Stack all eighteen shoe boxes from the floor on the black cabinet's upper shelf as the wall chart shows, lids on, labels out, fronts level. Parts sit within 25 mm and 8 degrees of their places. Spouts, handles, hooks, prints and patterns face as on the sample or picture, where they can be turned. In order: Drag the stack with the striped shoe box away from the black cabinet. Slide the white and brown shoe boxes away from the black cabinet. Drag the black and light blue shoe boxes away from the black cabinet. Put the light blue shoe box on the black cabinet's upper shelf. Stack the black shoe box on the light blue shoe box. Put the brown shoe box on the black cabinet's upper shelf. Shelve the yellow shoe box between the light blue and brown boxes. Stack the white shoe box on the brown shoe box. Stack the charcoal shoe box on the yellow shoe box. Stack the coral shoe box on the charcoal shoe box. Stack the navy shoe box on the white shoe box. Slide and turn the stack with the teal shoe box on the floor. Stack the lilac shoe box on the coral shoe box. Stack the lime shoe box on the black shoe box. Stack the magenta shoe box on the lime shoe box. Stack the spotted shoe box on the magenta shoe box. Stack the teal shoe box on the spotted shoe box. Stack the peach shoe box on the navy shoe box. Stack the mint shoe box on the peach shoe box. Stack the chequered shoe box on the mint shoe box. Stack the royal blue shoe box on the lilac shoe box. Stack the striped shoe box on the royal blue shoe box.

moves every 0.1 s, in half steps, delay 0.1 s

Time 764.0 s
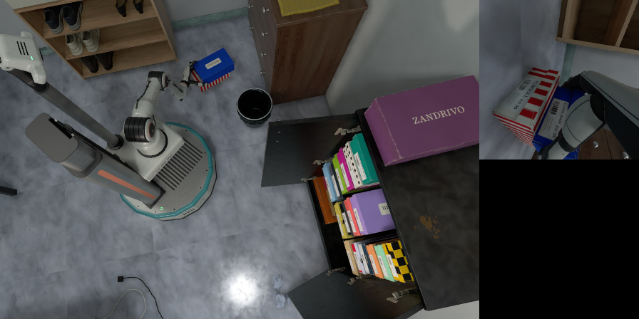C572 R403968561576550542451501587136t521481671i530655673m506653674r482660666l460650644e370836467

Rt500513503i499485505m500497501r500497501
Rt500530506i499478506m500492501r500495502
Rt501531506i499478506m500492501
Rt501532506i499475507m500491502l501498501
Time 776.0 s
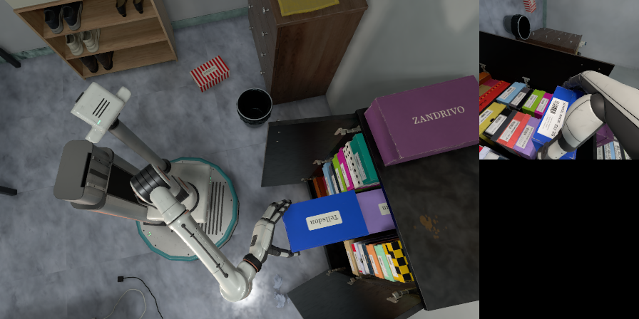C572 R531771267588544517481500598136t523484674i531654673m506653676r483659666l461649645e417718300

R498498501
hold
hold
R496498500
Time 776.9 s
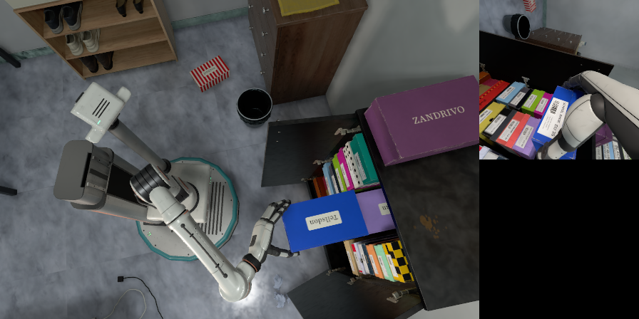C572 R530771267588544517481500598136t523484674i531654673m506653676r483659666l461649645e417717301

R525498505
R535498506
R545500508
R554502508
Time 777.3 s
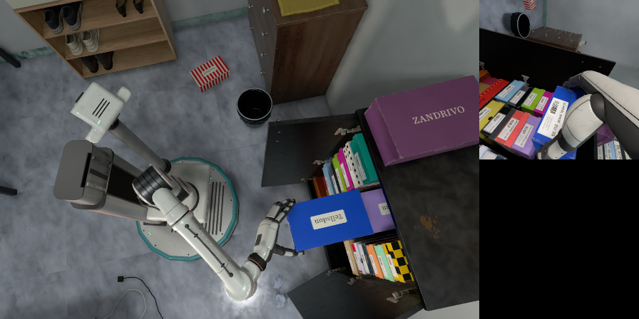C572 R536771268588544517481500598136t523483674i531654673m506653676r483660666l461649645e419718299

R558504512
R562504514
R564506514
R566506513
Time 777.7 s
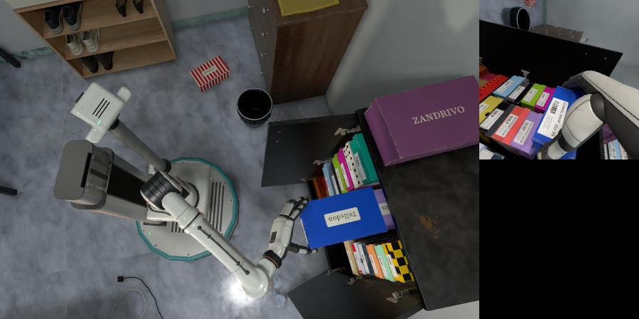C572 R549772270588544517480500598136t523483674i531654673m506653676r483660666l461649645e426719295

R564506514
R564506514
R564506514
R564506514
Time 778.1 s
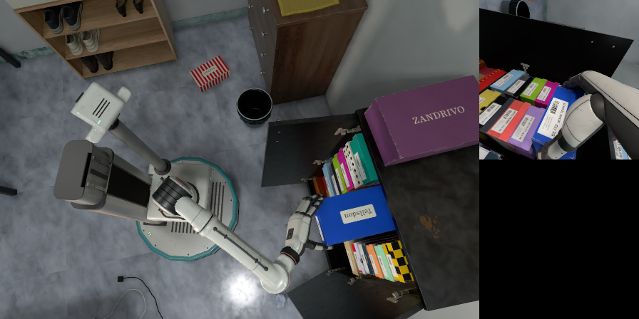C572 R563774273588545517481500598136t523483674i531654673m506653676r483660666l461649645e435722291

R562504514
R559504514
R555504514
R550502512
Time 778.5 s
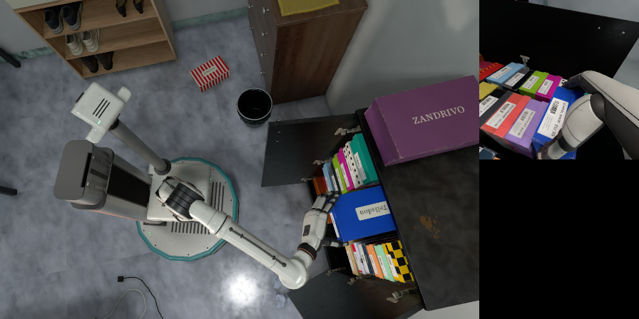C572 R577776276588545517480500598136t523483674i531654673m506653676r483660666l461649645e444727288

R546502510
R541502510
R532502510
R526502506
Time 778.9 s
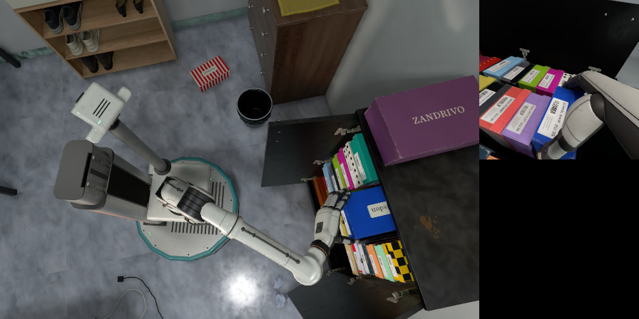C572 R588777279588545517480500598136t523483674i531654673m506653676r483660666l461649645e451731286

R518502504
R511504503
hold
hold
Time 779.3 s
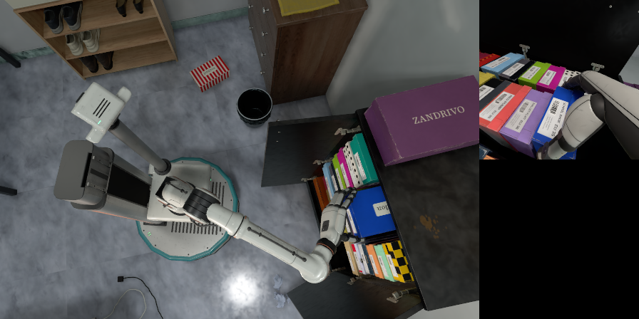C572 R593779280588544517481500598136t523483674i531654673m506653676r483660666l461649645e455733285

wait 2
R498498501
R498502501
R498508501
R500510500
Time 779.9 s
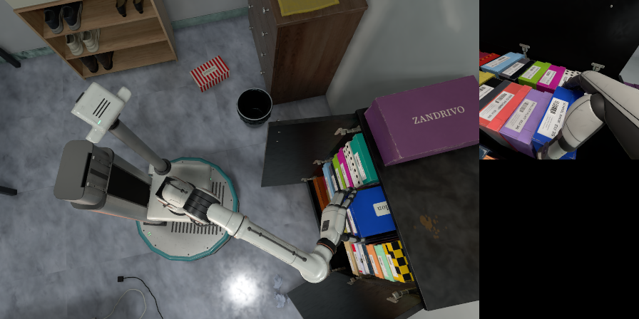C572 R593779280588544517481500598136t523483674i531654673m506653676r483660666l461649645e455733285

R500508500
R498508501
R497510499
R497510499
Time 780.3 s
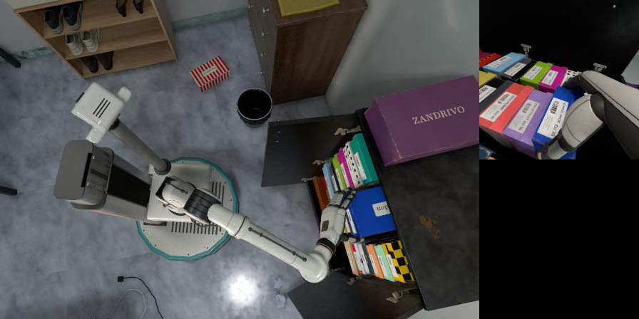C572 R593781280588544517481500598136t523483674i531654673m506653676r483660666l461649645e455734285

R498496501i499469507r500489504l501499501
hold
hold
hold
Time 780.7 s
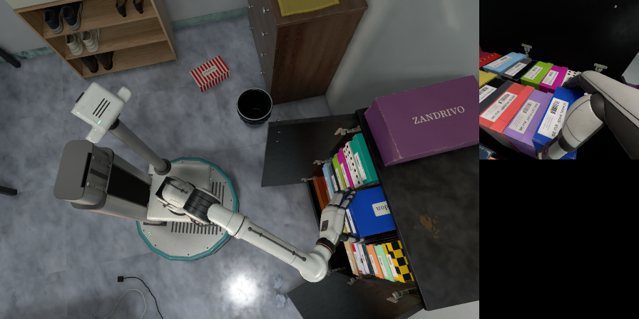C572 R593781280588544517481500598136t522483674i531654673m506653676r483660666l461648645e455733285

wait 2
R497498499t496514502i499481505m500492501r500493503
Rt499503500i500497501m500499500r500499501
Rt500500499i500501500m500501500r500501500l500501500
Rt500499499i500500499m500501499r500501499l500502499
Rt499499499i500500499m500502498r500501498
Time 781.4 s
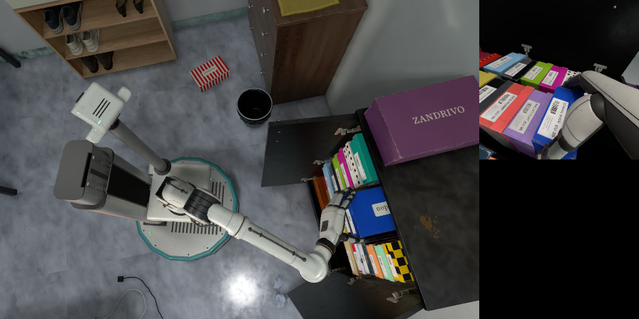C572 R593781280588544517481500598136t523481672i531658672m506655675r482662666l461647645e455733285

Rt500499499i500501499m500502498r500502498l500503498
Rt500493495i499507495m500508494r500507494l500508494
Rt502486491i499512490m500511492r500511491l501511492
Rt503487492i499509493l500510493
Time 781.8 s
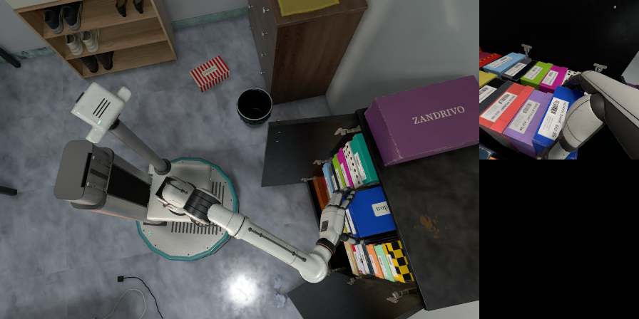C572 R593781280588544517481500598136t522475669i531661669m506661670r482667661l462651643e455733285

Rt497493496i500503498r500503498
R496498500t497495498i500499502r500498502l498506495
R493498499t497497499r500496504
R486498499r500495504
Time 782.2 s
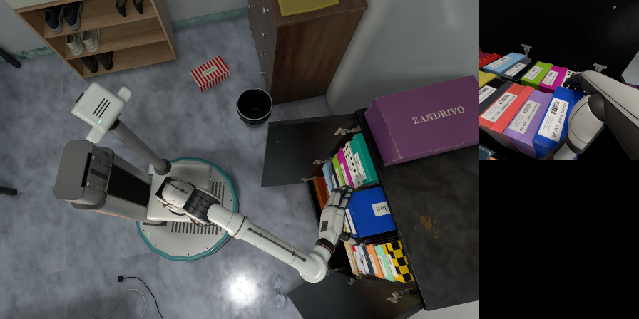C572 R592782280588544517481500598136t522467664i530667665m506667666r482672657l461661636e455733285

R475496495m499500500r500497503
R465496494
R460498492
R457498491t500504503i500495504m500496504r500495503l500494505
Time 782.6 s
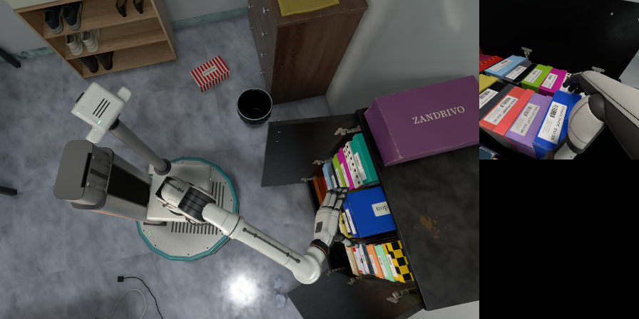C572 R587781278588543517481500598136t521466664i530667665m505667666r482668661l460662635e451731286

R462498493501498502500t500510507i500489508m500490508r500490507l500489508
R470498495501496502500t500511507i500487508m500488508r500488508l500487509
R479500495499494503500t500509505i500486508m500487508r500488508l500489507
R486498496498494501500t500505503i500487506m500487505r500488505l500490506
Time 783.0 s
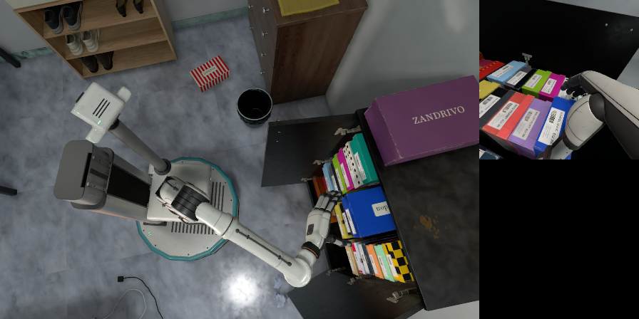C572 R580781277588544519479500598136t521476671i530655673m505656674r483657669l460650644e447728286

R489498497500494500500t500505503i500487504m500487503r500488503l500493504
R490500498t500508504i500489501m500488500r500489501l500495503
R490498498500496500500t500511504i500490500m500488500r500488500
R488498499500494500500t500511502i500490499m500488500r500488500l500498501
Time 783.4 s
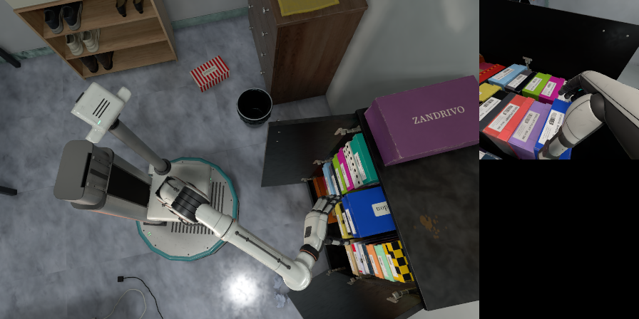C572 R577782277587544522476500597133t521484675i530638678m506640678r483641673l460641649e447729285

R487498498500494500500t500509501i500496500m500495500r500495500l500495502
R489498497500496500500t500510500i500496500m500496500r500495500l500492503
R491498496500496500500t500505500m500499500
R494498497500496500500t501511502i500491501m500495500
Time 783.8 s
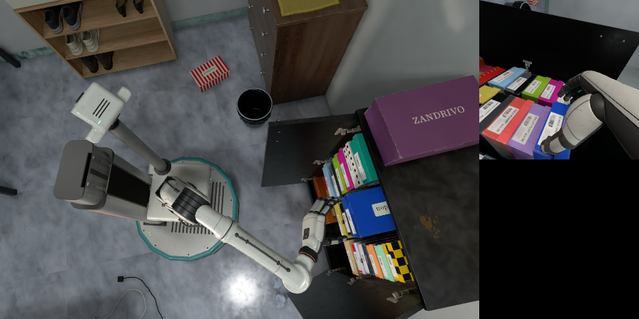C572 R575781276586544525472500596110t521498677i530630678m506631678r483632673l460633652e447729285

R497500499t500501500i500499500m500499500
R501500502500498500500t500501499
R504500503m500501500
R508500502t500502499
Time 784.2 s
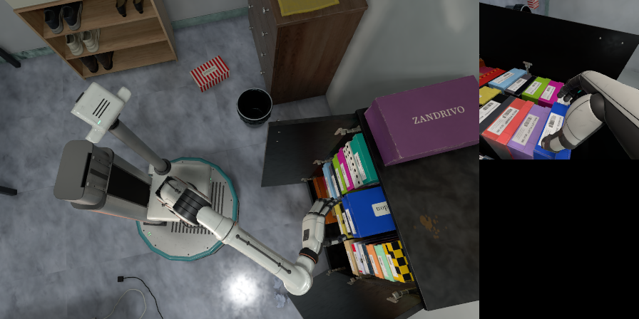C572 R575782276586544527470500595105t521502677i530628678m506629678r483630672l460632653e448730284

R511500503t500513501i500493500m500496500
R511500503t500501500i500501500m500500501l501497501
R514500504i500502500m500501500
R516498505l501498501
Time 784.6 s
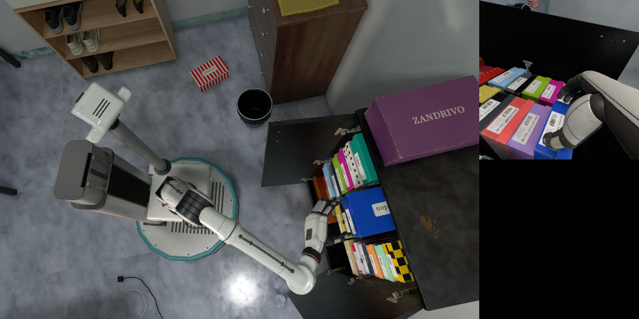C572 R578782276586544527470500595098t521508677i530627678m506628678r483630672l461630653e450731283

R518496504
R521498505
R526500506l500502500
R533498507l499503499
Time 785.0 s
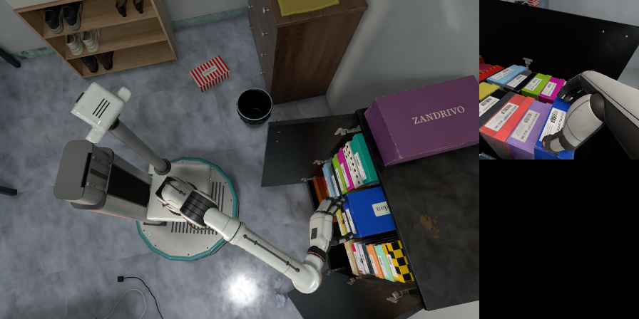C572 R583782277585544527470500595103t521504676i530629678m506629678r483630672l461629654e453733283

R538496507
R540498508
R537498510
R532498508l500503499
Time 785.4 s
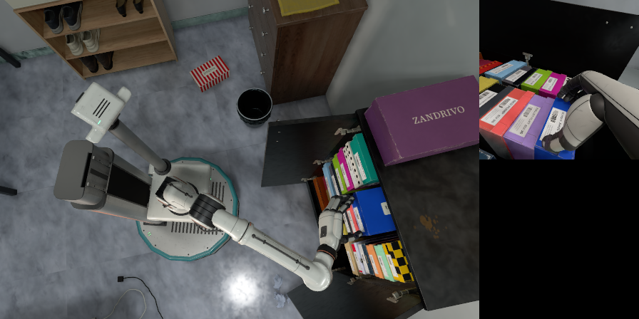C572 R591782279585544527470500595103t521504676i530629678m506629678r483630672l461629654e459737281

R523496506
R518496504
R511496503
R506500503
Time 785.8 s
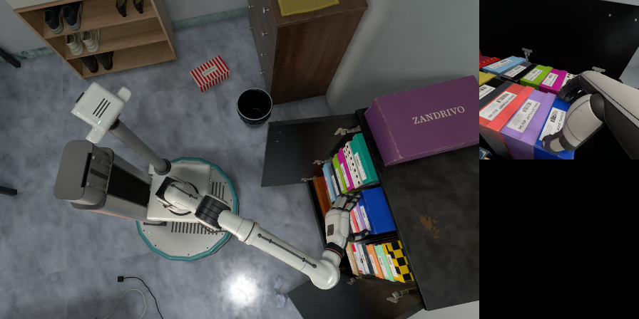C572 R597782280585544527470500595103t521504676i530629678m506629678r483630672l461632653e463741280

R503498501
hold
hold
hold
R483498498
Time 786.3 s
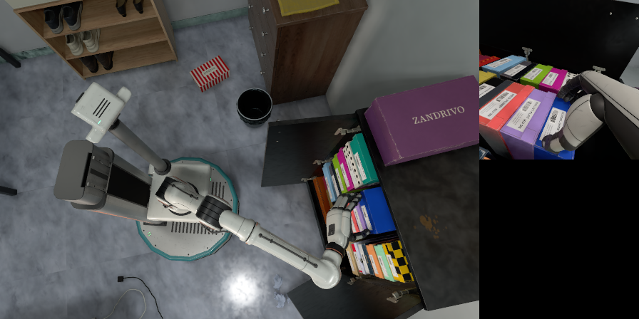C572 R597782280586544527470500595103t521504676i530629678m506629678r483630672l461632653e464742280

R468498495
R454496490
R450498491
R452498491
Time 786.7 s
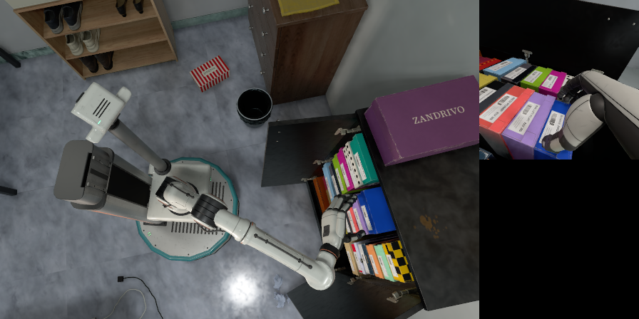C572 R592782279586544527470500596103t521504676i530629678m506629678r483630672l461632653e459738281

R463498495
R478500498
hold
hold
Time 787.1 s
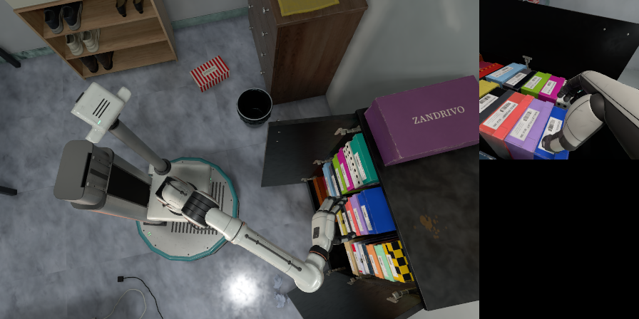C572 R584782278586543527470500595103t521504676i530629678m506629678r483630672l461632653e454733282

hold
R487508493500502500500t500498500i500503500m500502500r500502500l500502499
R473522483500504500500t500492500i500509500m500508500r500508500l500507497
R458536472500508500500t500487500i500511500m500513500r500512500l499510495
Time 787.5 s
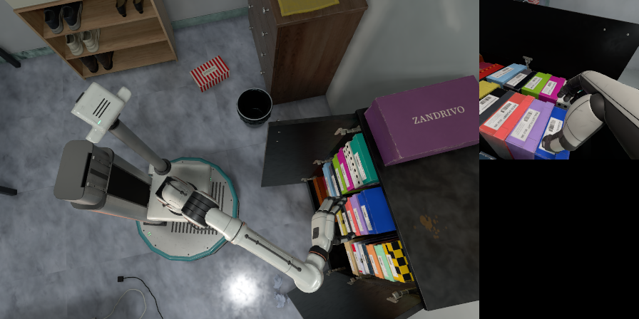C572 R583783277586544526471500596104t521503676i530629678m506630678r483630673l461632653e453733282

R446548467500510500500t500485499i500511500m500516500r500512500l500510495
R435560462500512500500t500484496i500516496m500517497r500516497l500510495
R429564461500514500500t500484493i500518493m500517494r500518494l499517490
R426566463501514502500t500482491i500519490m500514492r500517492l499521486
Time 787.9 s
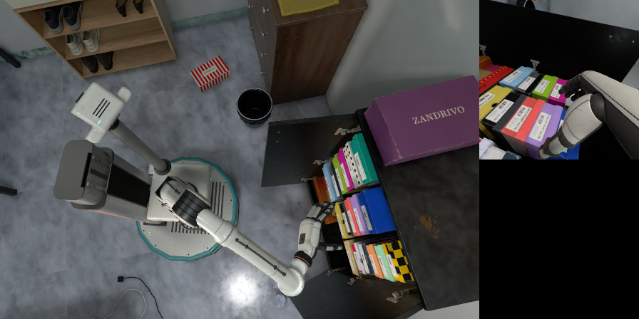C572 R572793270588543520478500598136t521485675i530646677m505649677r483647672l462640649e446729283

R426568467499514503500t498486491i500514490m500513491r500510493
R425570470499514503500t497492495r500508494l500508494
R424570472499516503500t496498497l499506495
R425570474499516503500t502499498l499506495
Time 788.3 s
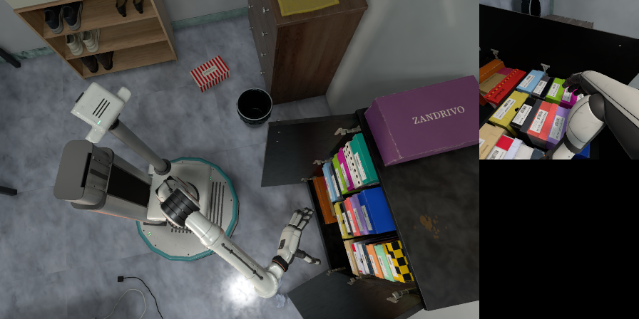C572 R556809261590543511489499599136t520467665i530666666m505666667r482664663l461659638e438726283

R425570479498514501500t503499499
R425572483499514503500
R424574486499516503500
R426574489499516503500
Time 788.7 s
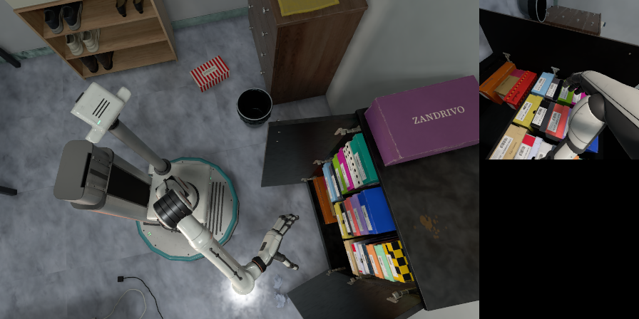C572 R540825256590543500500499600136t521466664i530667665m505667666r482667661l460664633e433725281

R425578495499516503500
R426578497501518502500
R429576499501518502500
R434572504499516503500
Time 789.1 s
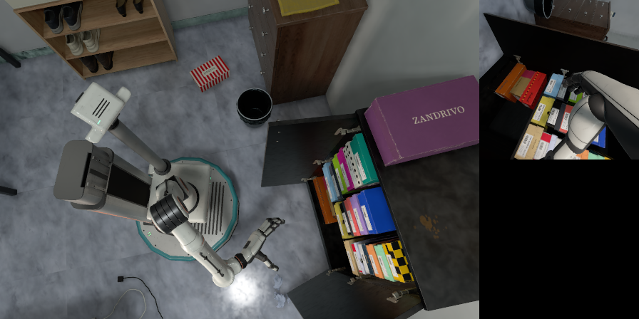C572 R523842253590543489513499599136t521466664i530667665m505667666r482667661l460664633e431726277

R442564506499514503500
R454552507499510503500
R471534504500508504500
R486516503
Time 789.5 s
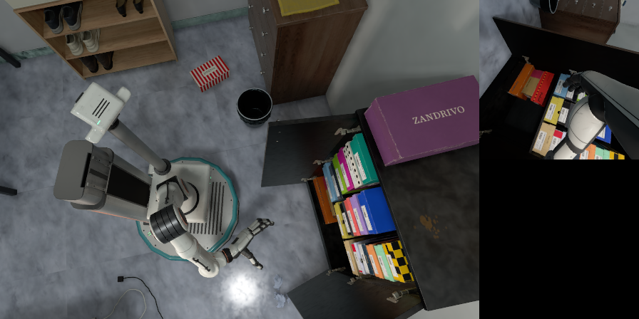C572 R510856254588543480523500597136t521466664i530667665m505667666r482667661l460664633e430729270

hold
hold
R500498500500500500500
hold
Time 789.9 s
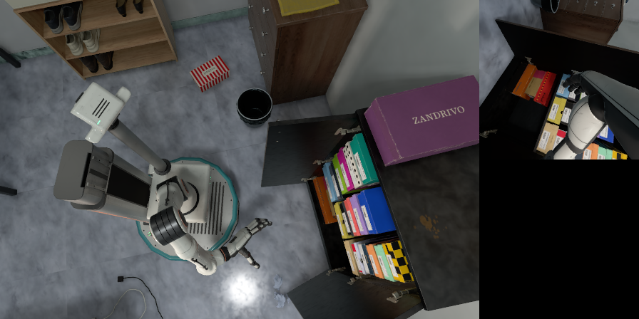C572 R508858254587544478525500597136t521466664i530667665m505667666r482667661l460664633e430729269

hold
R500500500
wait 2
R503500501
hold
R500500500
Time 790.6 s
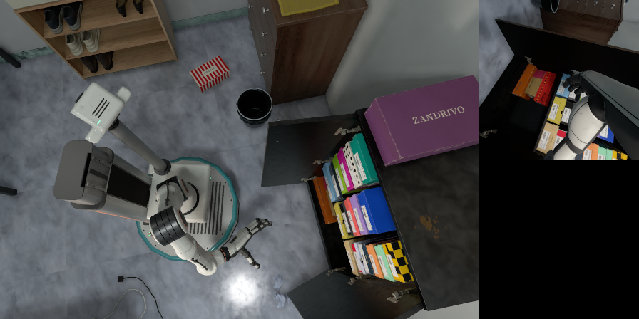C572 R509858254587544478525500597136t521466664i530667665m505667666r482667661l460664633e430729269

hold
hold
B498501503
B493503511
B486505523
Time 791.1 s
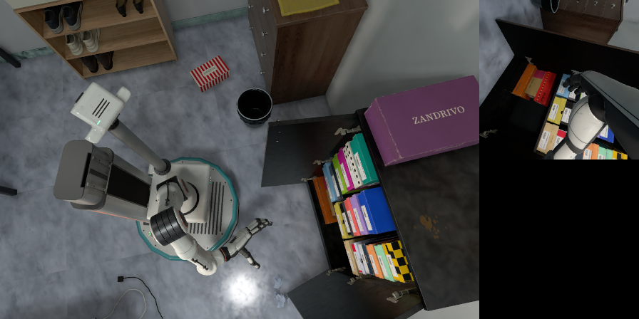C572 R509859254587544478525500597136t521466664i530667665m505667666r482667661l460664633e430729269

B478508536
B471511547
B465513557
B460514565
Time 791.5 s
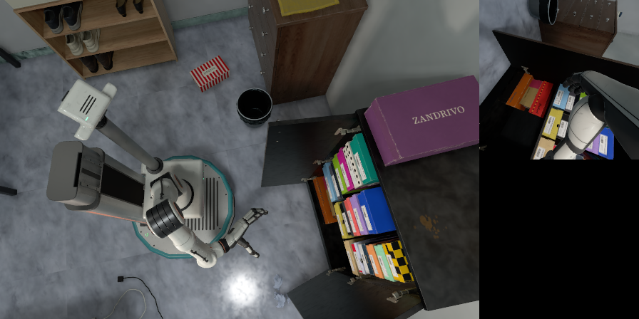C572 R505859270589544487515500599136t521466664i530667665m505667666r482667661l460664633e425729276

B457514570
B454515575
B453516576
B454516576
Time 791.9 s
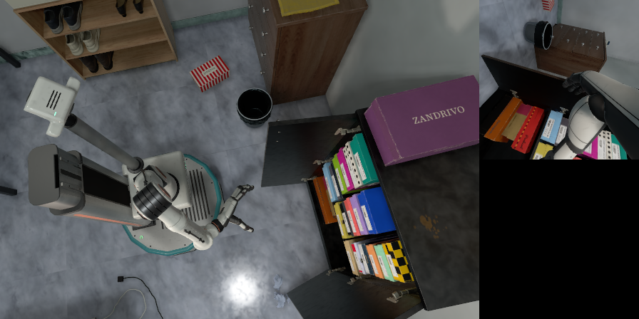C572 R493859301590544506494500600136t521466664i530667665m505667666r482667661l460664633e413729290

B456515573
B458514569
B462513561
B467511554
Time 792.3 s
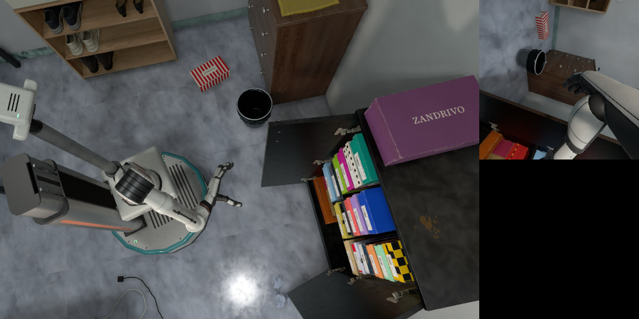C572 R473858330586544525472500596136t521466664i530667665m505667666r482667661l460664633e398729302

B473510545
B481508532
B487505521
B495502509
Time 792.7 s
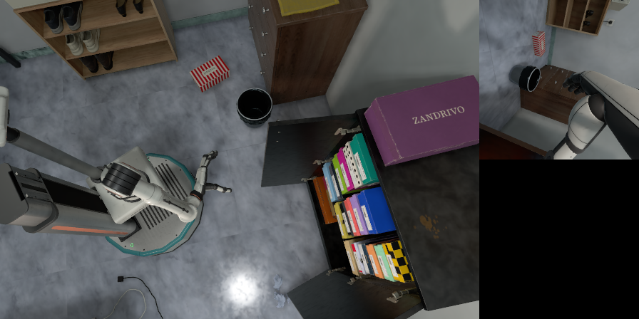C572 R457858345582544537459500591136t521466664i530667665m505667666r482667661l460664633e387729307

B503503508
B510507517
B515513531
B520518542
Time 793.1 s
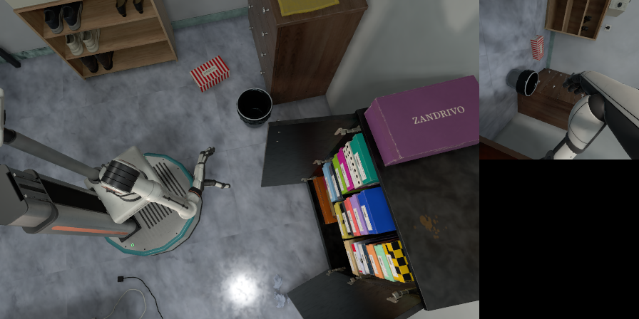C572 R455858351580544541455500589136t521466664i530667665m505667666r482667661l460664633e387729311

B525523552
B529527561
B533530569
B534531573
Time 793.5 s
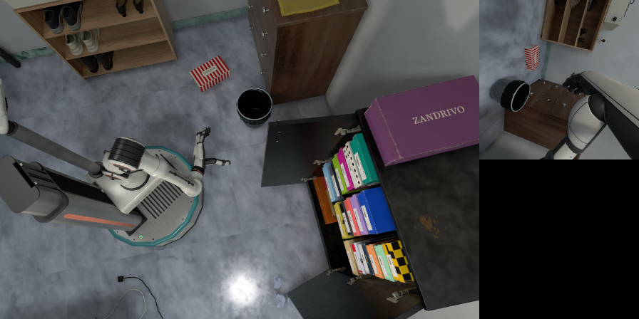C572 R451858384573544553442499581136t521466664i530667665m505667666r482667661l460664633e389729333

B535532575
B535533575
B534532573
B532530568
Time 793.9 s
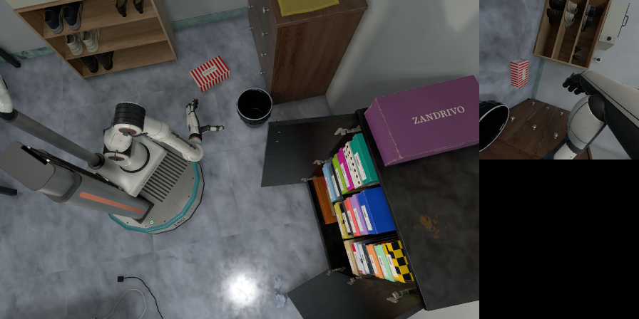C572 R436859430559544567425500566136t521466664i530667665m505667666r482667661l460664633e387729367

B530527564
B525522553
B521519545
B516514533
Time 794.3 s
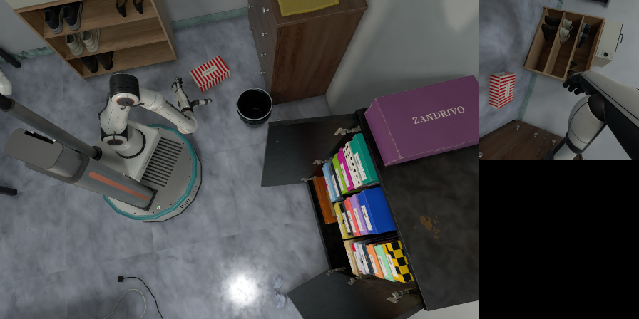C572 R415859465546544577414500551136t521466664i530667665m505667666r482667661l460664633e379729393

B510508520
hold
hold
hold
